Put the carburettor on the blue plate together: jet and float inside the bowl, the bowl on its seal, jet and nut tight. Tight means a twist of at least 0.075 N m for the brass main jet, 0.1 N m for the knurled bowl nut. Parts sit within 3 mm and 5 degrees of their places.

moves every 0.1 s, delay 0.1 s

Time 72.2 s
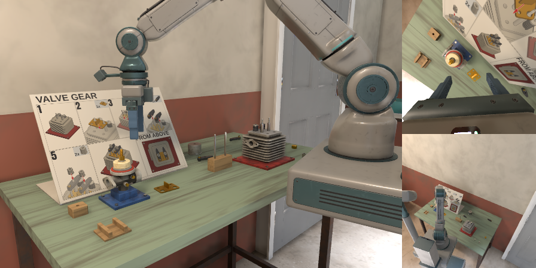C512 R459544452500600500498500600082e536444452

R537510553500512500500
R537511553500512500500
R536512554500512499500
R534512554500512499500
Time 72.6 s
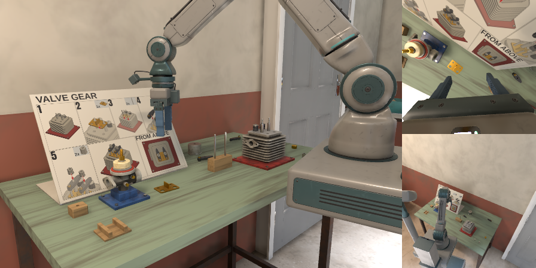C512 R476549477500600500517500599082e546439462

R531511555500512500500
R529511557500512500500
R527512559500513500500
R521512561500513500500
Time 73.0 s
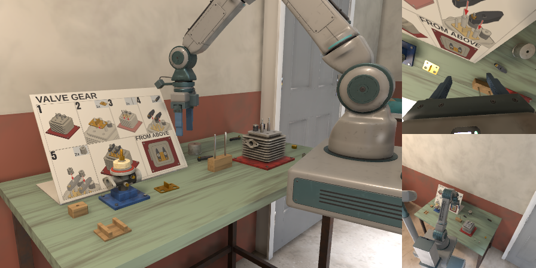C512 R487553497500600500532500595082e549439469

R515512562500512500500
R507512564500510500500
R501514563501508500500
R498519557
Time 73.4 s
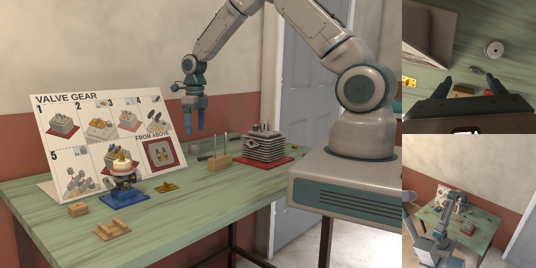C512 R494559527500600499549501587082e548449485

R497524547
R498525530500500500500
R498521514
R499511504
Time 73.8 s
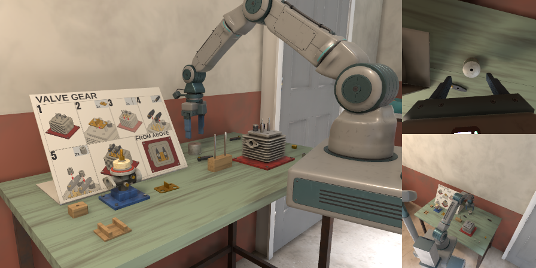C512 R493567543501600499551500586082e546459494

R499504500
hold
hold
hold
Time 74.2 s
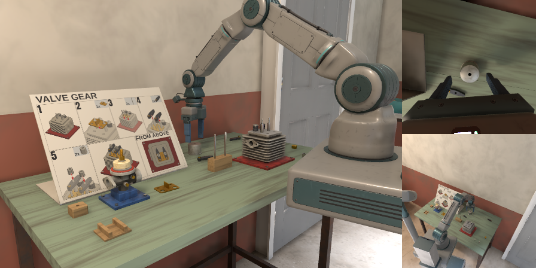C512 R493570544500600500551500586082e545461495

hold
R500507502500500500494
R500515503
R501521502
R500521501
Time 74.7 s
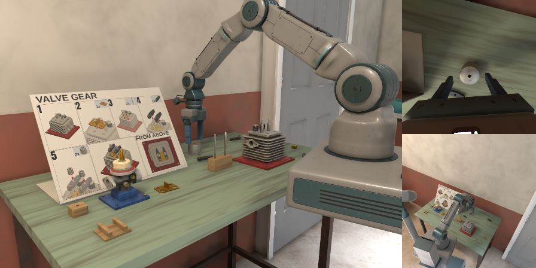C512 R492573545500600500551500586076e544463496

R500517500
R500512500
R500506500
hold
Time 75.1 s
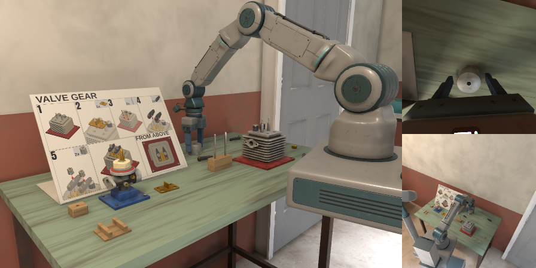C512 R492580545500600500551500586076e542467498

R500500500
hold
R500499500500501500474
hold
R500500500500500500500
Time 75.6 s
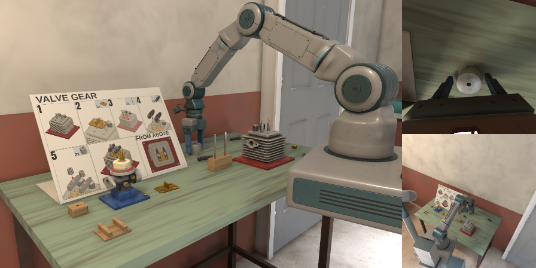C512 R492581545500600500552500586056e542468498

R500500500500500500492
R500498500
R500489500
R500477498500499500500
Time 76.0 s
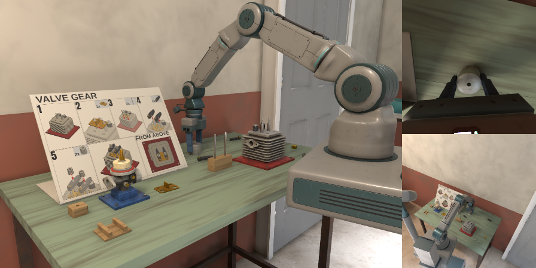C512 R492580545500600500552500586054e542468498

R501461492500497500500e513474490
R501450483500495500500
R503450468500492500500
R503459452500489500500
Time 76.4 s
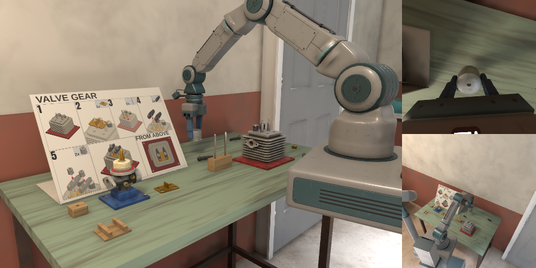C512 R493561538500600500546500589054e548454491

R501472440500488500500
R498481436499488500500
R491487435499488499500
R484488437500488499500
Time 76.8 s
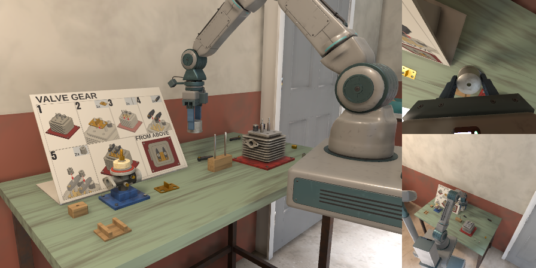C512 R493553516499600500531500595054e552443480

R478489438500488499500
R473488439499487500500
R470488442499487500500
R467488443500488500500
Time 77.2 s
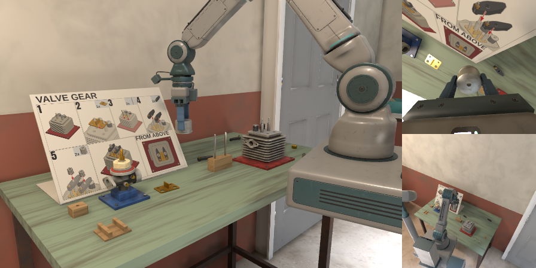C512 R483548490500600500514500599054e550438468

R465489444500488500500
R463489444500488500500
R462489446500488500500
R462489446499488501500
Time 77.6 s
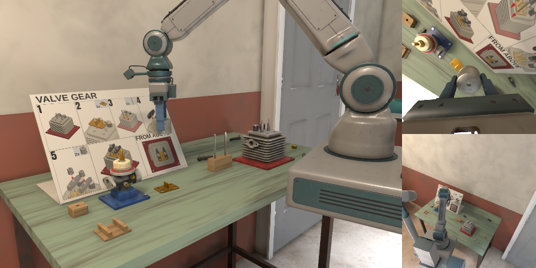C512 R469543466501600500497500600054e544439459

R462493445499490501500
R463498447500492500500
R469512454500495500500
R477525466
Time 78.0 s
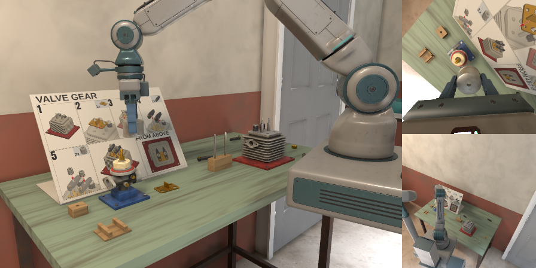C512 R453541444501600500483500599054e534445451

R488529483
R496524495
R500513500
hold
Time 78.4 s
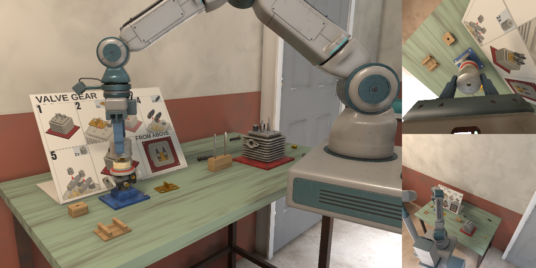C512 R449552437500600500482500598054e526453448

hold
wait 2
R500501500
R500503500
R500504500
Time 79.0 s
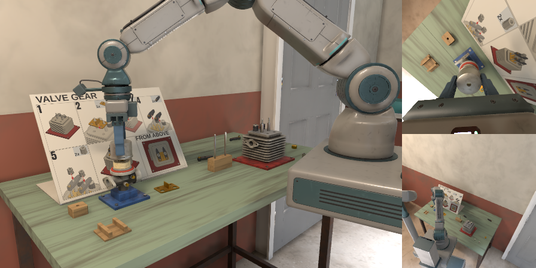C512 R449552437500600500482500598054e526453448

R500505500
R500505500
R501505500
R501505500
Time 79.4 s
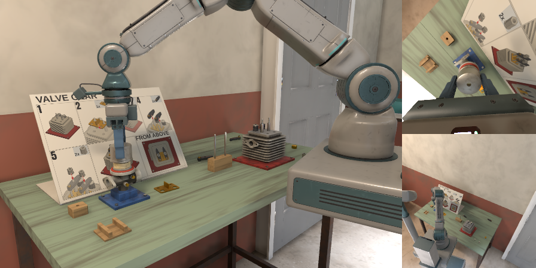C512 R449555437500600500482500598054e525454448

R500505500
R500505500
R500505501
R500505501
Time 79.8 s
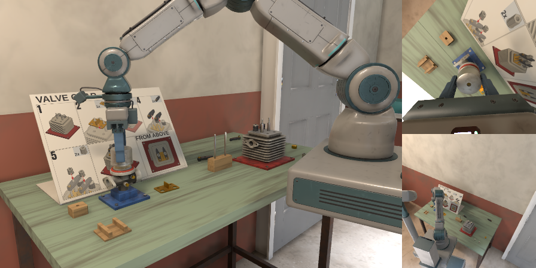C512 R449557437500600500482500598054e524455448

R500505500
R500505500
R500504500
R500503500
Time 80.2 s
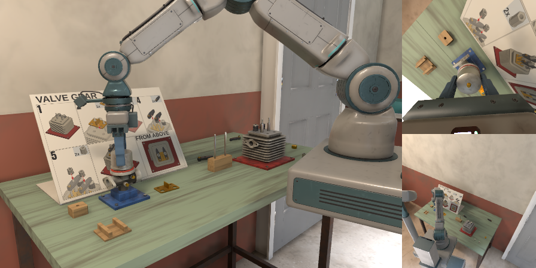C512 R449559437500600500482500598054e524456448

hold
hold
hold
R500500500500500500514
hold
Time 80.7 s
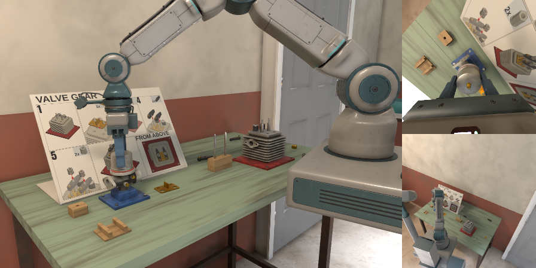C512 R449560437500600500482500598060e523456448

hold
hold
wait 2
R501489501
R501475501500500500503
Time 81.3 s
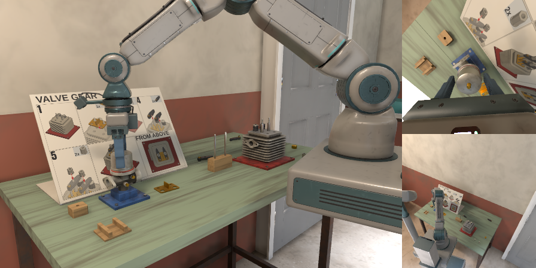C512 R449559437500600500482500598068e524456448

R504457504
R510449509
R525453521
R540466533500501500500
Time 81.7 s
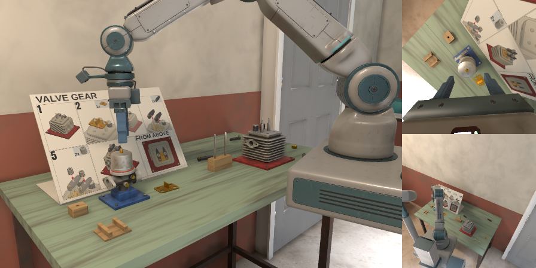C512 R453540441500600500482500598071e533445449

R549480541
R552490544
R553497544500501499500
R553499545
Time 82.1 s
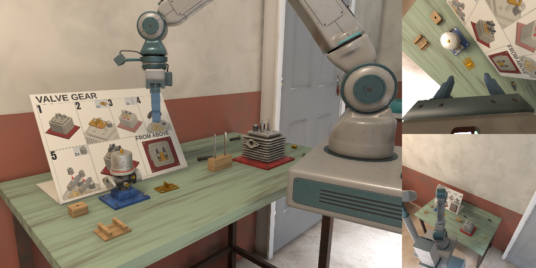C512 R472535457499600500483500599071e547435453

R553500544
R553501544500501500500
R553501544
R553500544500501499500
